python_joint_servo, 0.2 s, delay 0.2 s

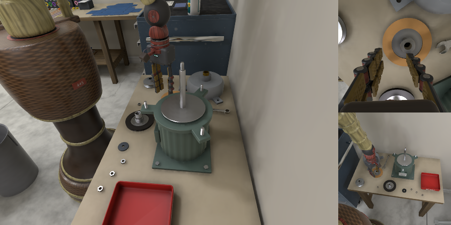R joints -21 26 41 93 0 19 -65, 504 178 778, 1 0 -100, 100 -7 1, 45. Torso joints 254. Camera 881 -316 1191, -45 60 -66, 83 55 -6
arm.servo_j([-0.359, 0.459, 0.719, 1.623, -0.006, 0.329, -1.136])
arm.gripper.move(0.045)
torso.move(0.254)

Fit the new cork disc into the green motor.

arm.servo_j([-0.366, 0.497, 0.694, 1.569, -0.005, 0.367, -1.129])
